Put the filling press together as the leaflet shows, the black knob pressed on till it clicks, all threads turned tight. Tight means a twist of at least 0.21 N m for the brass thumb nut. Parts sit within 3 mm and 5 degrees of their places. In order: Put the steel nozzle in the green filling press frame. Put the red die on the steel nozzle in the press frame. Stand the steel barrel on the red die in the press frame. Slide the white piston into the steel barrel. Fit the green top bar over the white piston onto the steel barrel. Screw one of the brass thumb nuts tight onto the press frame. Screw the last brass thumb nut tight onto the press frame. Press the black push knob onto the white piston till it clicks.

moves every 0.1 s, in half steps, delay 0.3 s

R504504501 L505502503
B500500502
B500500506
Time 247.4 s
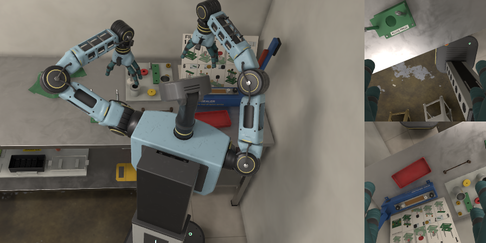C551 R541737521500600500405500530112t519434631i519566631m481566631r481434631e585711463 L466767517500600500595500469112t519566631i519434631m481434631r481566631e417726463

B500499513
B500499520
B501498527
B501498533
B501498539
B500498545
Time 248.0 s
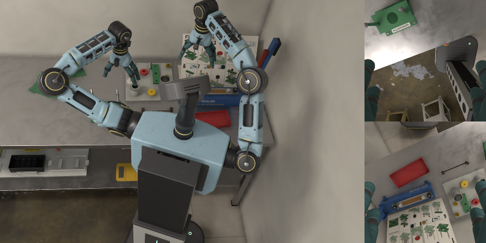C551 R538737521500600500403500526112t519434631i519566631m481566631r481434631e583711467 L462767514500600500596500473112t519566631i519434631m481434631r481566631e415726457

B501497551
B501497557
B501497562
B501497566
B501496570
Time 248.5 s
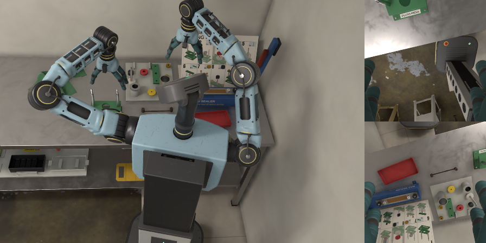C551 R522737522500600500401500510112t519434631i519566631m481566631r481434631e576711476 L449767503500600500599500489112t519566631i519434631m481434631r481566631e412726438

B502495574
B502495577
B502494582
B501494585
B501495586
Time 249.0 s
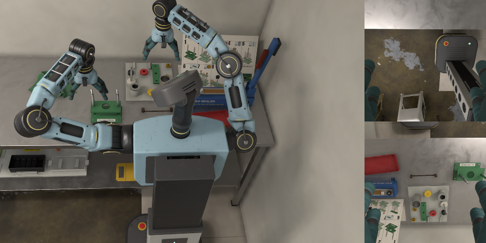C551 R497738520501600500401501485112t519434631i519566631m481566631r481434631e563710487 L431767483501600500599499514112t519566631i519434631m481434631r481566631e413726408

B501497587
R504506501 B502497587
B502496588
B502496588
B502496588
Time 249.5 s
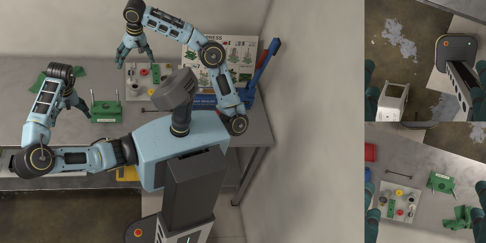C551 R472737505500600501411500455112t519434631i519566631m481566631r481434631e543710495 L420767450500600500590500544112t519566631i519434631m481434631r481566631e425727372

R511502495 B502496586
B502495585
B501495583
B501496580
B501496576
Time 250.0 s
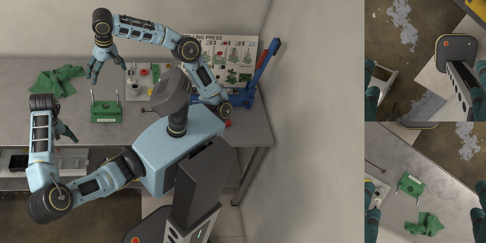C551 R450737485500600500429500429112t519434631i519566631m481566631r481434631e522709497 L418767416500600500571499570112t519566631i519434631m481434631r481566631e448727343

B502496573
R507504502 B501496570
B501497565
B501497560
B501497555
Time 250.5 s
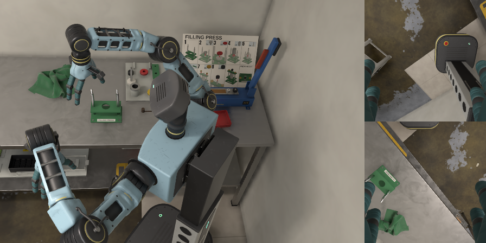C551 R437737462500600500452500412112t519434631i519566631m481566631r481434631e503710494 L425767387500600500549499587112t519566631i519434631m481434631r481566631e474727325

B501497549
B501498543
B501498537
R508504504 B500498531
B500498525
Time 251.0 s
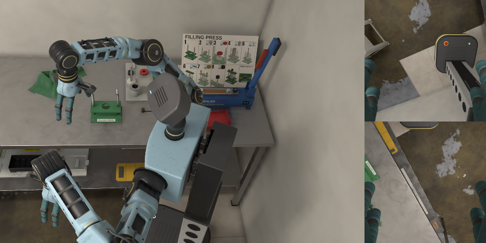C551 R432738443500600500471500404112t519434631i519566631m481566631r481434631e490710488 L436767367500600500530500595112t519566631i519434631m481434631r481566631e494727317

B500499518
B501500511
B500499506
B494493511
B485481524
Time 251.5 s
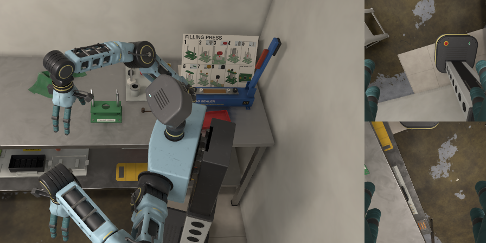C551 R431738434500600500480500402112t519434631i519566631m481566631r481434631e485709485 L442767359500600500521500598112t519566631i519434631m481434631r481566631e504727315

B475468540
B468459551
B467458552
R494506494 B473464544
R482508491 B482475531
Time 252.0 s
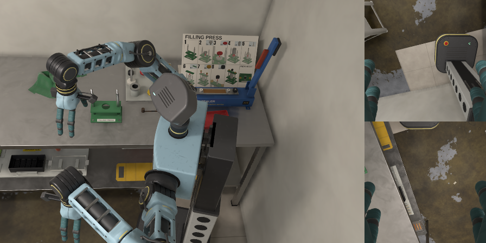C551 R440737434500600500488500401112t519434631i519566631m481566631r481434631e490710489 L457766360500600500512500599112t519566631i519434631m481434631r481566631e526728322

hold
R488504495
hold
hold
hold
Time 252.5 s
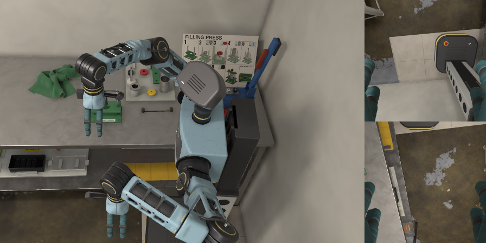C551 R453737435499600500500500400112t519434631i519566631m481566631r481434631e494711491 L478766364500600500501500600112t519566631i519434631m481434631r481566631e545728331

hold
hold
hold
hold
hold
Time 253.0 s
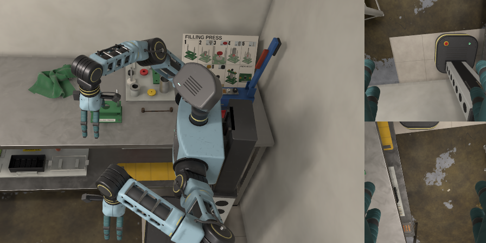C551 R452737434500600500500500400112t519434631i519566631m481566631r481434631e494711491 L477767363500600500501500600112t519566631i519434631m481434631r481566631e545728331

hold
hold
hold
R502512514500506500500
R500526527500512500500t500506500i500494500m500494500r500506500
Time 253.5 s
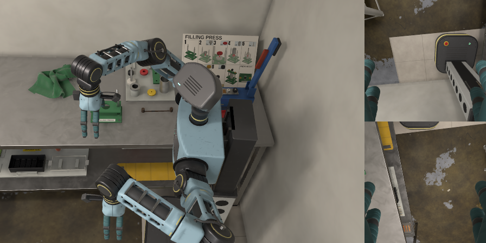C551 R451738433500600500500500400112t519434631i519566631m481566631r481434631e494711491 L477767362500600500501500600112t519566631i519434631m481434631r481566631e545728331

R499548557500524500500t500512500i500488500m500488500r500512500
R499570586498536501500t500512500
R500590615498550501500t500511500i500489500m500489500r500511500
R501604634498558501500t500511500i500489500m500489500r500511500
R503610644499564498500t500511500i500489500m500489500r500511500
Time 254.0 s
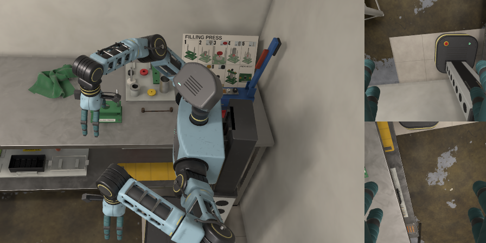C551 R451742439500600501491501400099t519443632i519558632m481558632r481442632e493709502 L477767362500600501501499600112t519566631i519434631m481434631r481566631e545728331

R503612646501564497500t500511500i500489500m500489500r500511500e511534637
R506612647501566497500t500509500i500489500m500489500r500510500
R508614646502566499500t500504500i500496500m500496500r500504500e521554628
R510614648502566499500t500503500i500496500m500496500r500504500e527564621
R510612648502566499500t500503499i500496499m500496499r500504499e530580618
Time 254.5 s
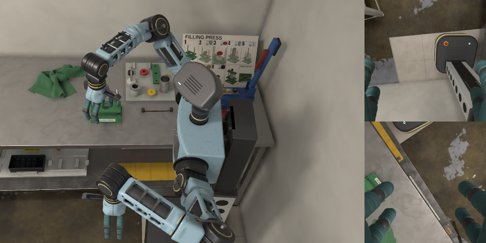C551 R450764467500600499450499413067t519459631i519543632m481543632r481457632e496713532 L477767362500600501501499600112t519566631i519434631m481434631r481566631e545728331

R511604645502566499500t500512498i500483497m500483497r500517497e535596615
R511596645502566499500t500504499i500495499m500495499r500505499e542608608
R513574645502566499500t500497500i500502500m500502500r500498500e555608598
R516552646502566499500e568604584
R516528648502566499500t500496501
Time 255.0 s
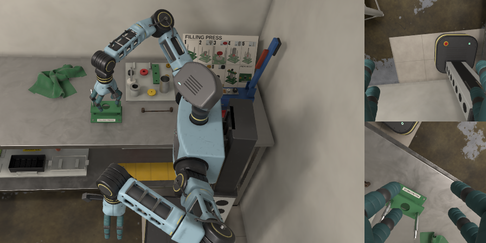C551 R451787497500600499415499447046t519469630i519531630m481531630r481469630e502731557 L477767363500600501501499600112t519566631i519434631m481434631r481566631e545728331

R519514649504566499500
R519512649504566499500
R520518647504568499500
R522536646504568499500
R524556645504568499500
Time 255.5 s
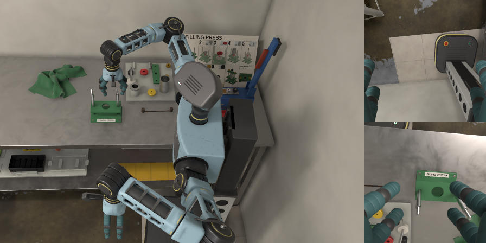C551 R454796527500600499400499491056t519464631i519536631m481536631r481464631e518751572 L477767363500600500501500600112t519566631i519434631m481434631r481566631e545728331

R526576647504566499500
R528590644502566499500
R529590633502560499500
R526582618504552499500
R521562588504538499500
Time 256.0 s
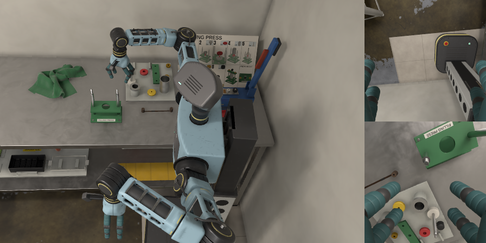C551 R458806557499600499408500539056t519464631i519536631m481536631r481464631e533766576 L477767363500600500501500600112t519566631i519434631m481434631r481566631e545728331

R514542560504526499500
R508522533
R505510515502506499500
hold
hold
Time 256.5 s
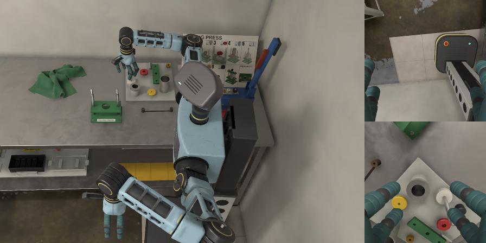C551 R462820577500600499425500566056t519464631i519536631m481536631r481464631e538770575 L477767363500600500501500600112t519566631i519434631m481434631r481566631e545728331

hold
R513510502501504502500
R526524504501506502500
R544550507501510502500
R554572511500510500500
R547588509500510500500
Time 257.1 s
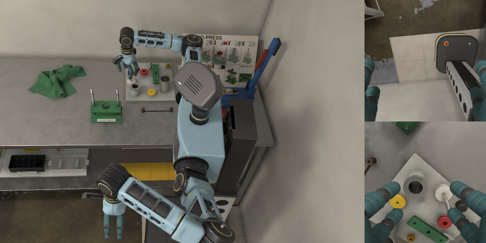C551 R463821579500600500426500568056t519464631i519536631m481536631r481464631e540772575 L477767363500600500501500600112t519566631i519434631m481434631r481566631e545728331

R531592505e522496497
R515578502e503488501
R506556500e497482503
R504532499
hold
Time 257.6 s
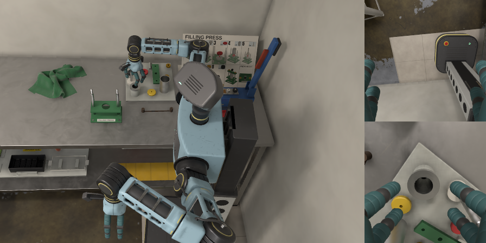C551 R471837580500600500431500572056t519464631i519536631m481536631r481464631e547774574 L477767363500600500501500600112t519566631i519434631m481434631r481566631e545728331

hold
hold
hold
R499504498
R499510498
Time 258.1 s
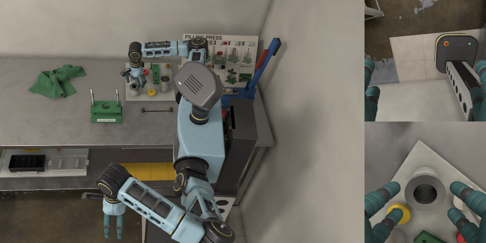C551 R472842580499600500431500572056t519464631i519536631m481536631r481464631e547773574 L477767363500600500501500600112t519566631i519434631m481434631r481566631e545728331

R499520498
R502526499501500497500i500499500m500499500r500501500e487486504
R502526499t500505500i500493500m500493500r500507500
R502520499t500501500i500499500m500499500r500501500
Rt500507499i500490499m500490499r500510499
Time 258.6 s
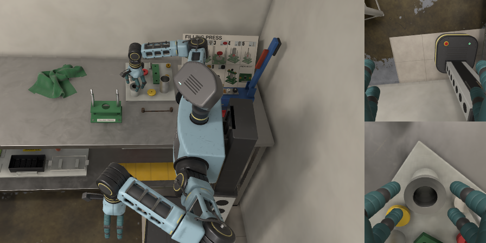C551 R471845580500600500431500572056t519464631i519536631m481536631r481464631e545772574 L477767363500600500501500600112t519566631i519434631m481434631r481566631e545728331

Rt500500499i500501500m500501500r500499500
Rt500499500
Rt500504501i500496501m500496501r500504501
Rt500505500i500495500m500495500r500505500
Rt500505500i500495500m500495500r500505500
Rt500501500i500499500m500499500r500505500
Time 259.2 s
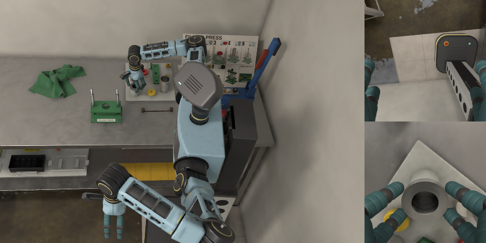C551 R472847580501600501431500572049t519467631i519532631m481532631r481468631e544770575 L477767363500600500501500600112t519566631i519434631m481434631r481566631e545728331

Rt500506499i500491498m500491498r500508498
Rt500512497i500482495m500482495r500517495
Rt500516495i500475492m500475492r500523492
hold
hold
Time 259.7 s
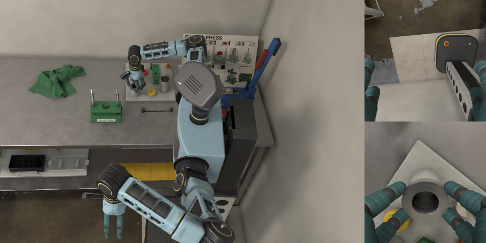C551 R472847580501600501431500572040t519472631i519528631m481528631r481473631e544770575 L477767363500600500501500600112t519566631i519434631m481434631r481566631e545728331

Rr500521493
hold
R503500497
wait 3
R502490499
R502476499
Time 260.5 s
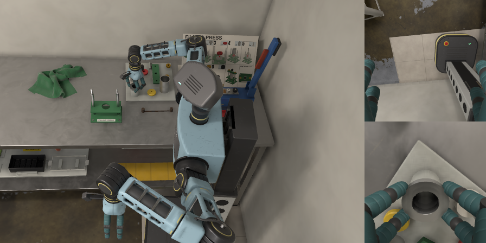C551 R472847580501600501431500572037t519473630i519527631m481527631r481474630e544771575 L477767363500600500501500600112t519566631i519434631m481434631r481566631e545728331

R501450497
R501426497
R495402491
R486390481500502500500
R467384462500504500500
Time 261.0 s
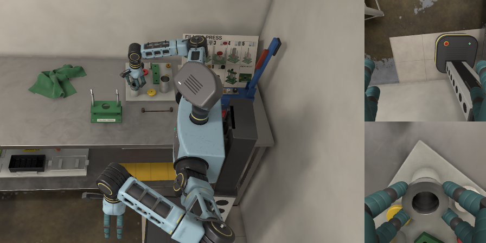C551 R472841580500600501431500572037t519473630i519527631m481527631r481474630e546771574 L477767363500600500501500600112t519566631i519434631m481434631r481566631e545728331

R448384439500506500500
R428388416500508500500
R414396397500508500500
R406418387500508500500
R406444385500510500500
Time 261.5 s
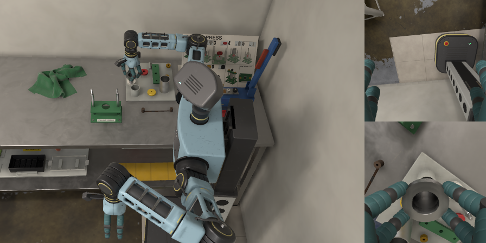C551 R464817572500600501433500574037t519473630i519527631m481527631r481474630e540767575 L477767363500600500501500600112t519566631i519434631m481434631r481566631e545728331

R409476390498510501500e389450478
R419504400498508501500e399454472
R436534421498506501500
R456560445501506502500
R475584468
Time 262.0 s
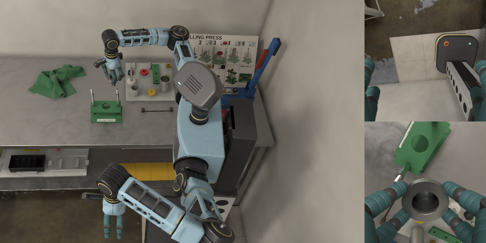C551 R445806549501600501438500578037t519473630i519527631m481527631r481474630e517757573 L477767363500600500501500600112t519566631i519434631m481434631r481566631e545728331

R490598486
R499600496
R503592501
R503572501
R503550501
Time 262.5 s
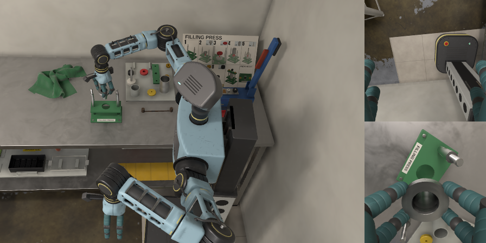C551 R438822541501600501440500580037t519473630i519527631m481527631r481474630e508758570 L477767363500600500501500600112t519566631i519434631m481434631r481566631e545728331

R503526501
hold
hold
hold
hold
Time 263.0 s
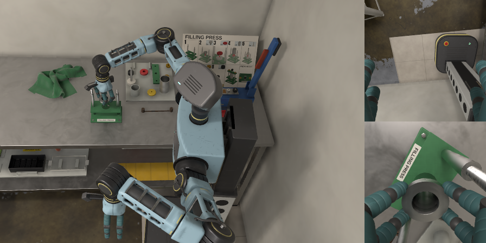C551 R438832541500600501440500580037t519473630i519527631m481527631r481474630e507760569 L477767363500600500501500600112t519566631i519434631m481434631r481566631e545728331

hold
R502504499498500501500
R504510501
R504520501
R504528501
R502538499
R502544499
R502544499
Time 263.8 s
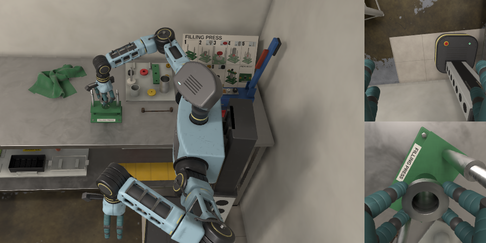C551 R439834541500600500440500580037t519473630i519527631m481527631r481474630e507761569 L477767363500600500501500600112t519566631i519434631m481434631r481566631e545728331

R504540499e492502494
R502528499
R502518499
R502510499
hold
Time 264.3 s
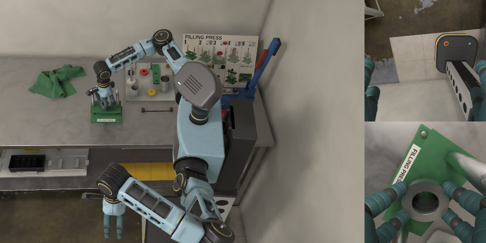C551 R439843541500600500440500580037t519473630i519527631m481527631r481474630e505762568 L477767363500600500501500600112t519566631i519434631m481434631r481566631e545728331

hold
hold
R502504499t500507499i501488497m501488497r501511498
Rt500501500i500501500m500501500r500501500
R502502499t500498500i500502500m500502500r500498500
R502500499t500496500i500504500m500504500r500496500
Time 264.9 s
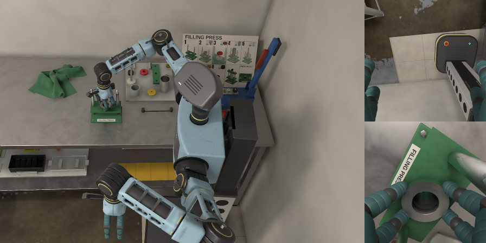C551 R439844541500600500440500580039t519473631i519528631m481528631r481473631e505762568 L477767363500600500501500600112t519566631i519434631m481434631r481566631e545728331

R502492499t500493500i500506500m500506500r500492500
R503478501t500493500i500507500m500507500r500492500
R503452501t500496500i500505500m500505500r500494500
R503430501i500502500m500502500r500498500
R502408499
R502396499
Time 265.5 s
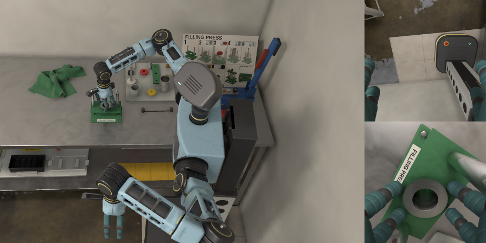C551 R439840541500600500440500580054t519465631i519535631m481535631r481465631e506762569 L477767363500600500501500600112t519566631i519434631m481434631r481566631e545728331

R502390499
R503390501499498498500e509474501
R507398508499490498500t499504500i500493500m500493500r500507500e509476501
R513412523499476498500t499503500i500497500m500496500r500503500e518480505
R527436546500452500500t500506500i500491499m500491499r500509499
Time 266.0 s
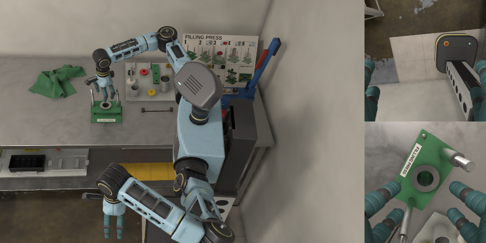C551 R439819541500600500440500580054t519465631i519535631m481535631r481465631e510758570 L477767363500600500501500600112t519566631i519434631m481434631r481566631e545728331

R539460572500428500500t500500501i500499500m500499500r500501500
R553480597500402500500t500500501i500501500m500501500r500499500
R563492617500384500500r500497501
R569500627502372499500
R572502631502366499500
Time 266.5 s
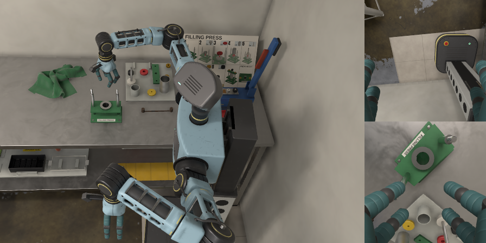C551 R444806552500600499415500552045t519468631i519530631m481530631r481470630e518758573 L477767363500600500501500600112t519566631i519434631m481434631r481566631e545728331

R572504631502364499500
R572506631502364499500
R572518631502366499500
R574534630504366499500e545526497
R574558632504366499500e541524498
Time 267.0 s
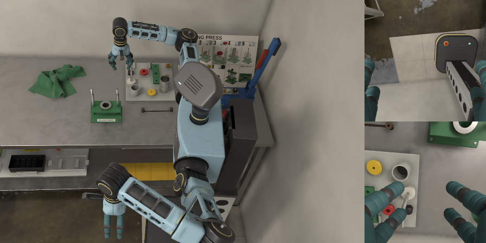C551 R458805579500600499408499461047t518468632i519532631m481531631r481468631e534764576 L477767363500600500501500600112t519566631i519434631m481434631r481566631e545728331

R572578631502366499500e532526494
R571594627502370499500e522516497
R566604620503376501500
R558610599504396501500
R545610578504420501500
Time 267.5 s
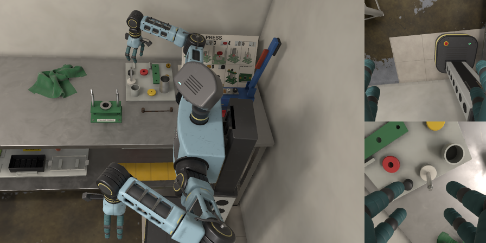C551 R472817606500600498480498402047t518468632i519532631m481531631r481468631e542769575 L477767363500600500501500600112t519566631i519434631m481434631r481566631e545728331

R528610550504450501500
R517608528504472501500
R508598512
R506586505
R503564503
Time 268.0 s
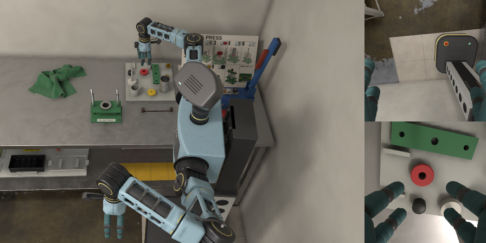C551 R480840621500600499534499406047t518468632i519532631m481531631r481468631e539769575 L477767363500600500501500600112t519566631i519434631m481434631r481566631e545728331

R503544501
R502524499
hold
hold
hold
